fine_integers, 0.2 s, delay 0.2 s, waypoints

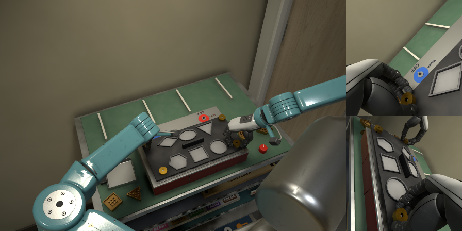R 467 -76 934, 0 -1 -100, 71 70 -1, 17, tips 14 30 124, 24 62 125, 6 63 125. L 589 203 935, 0 1 -100, -100 8 0, 17, tips 16 -31 124, 24 -63 125, 5 -63 125. Base. Camera 14 309 1683, 64 -23 -73, -37 -93 -3
46719,-7608,93405,12142,28912,-217,1719,1415,3034,12377,2447,6229,12546,634,6277,12496,58860,20296,93491,-21286,23037,143,1720,1635,-3113,12411,2416,-6349,12467,548,-6318,12495,0,0,0

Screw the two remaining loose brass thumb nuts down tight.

46841,-7551,93459,21398,22926,-65,337,1668,4928,11778,2224,5089,12220,592,5476,12088,59034,20377,93515,-12190,28952,55,303,1720,-5048,11766,2283,-5559,12231,543,-5543,12181,26,-21,1
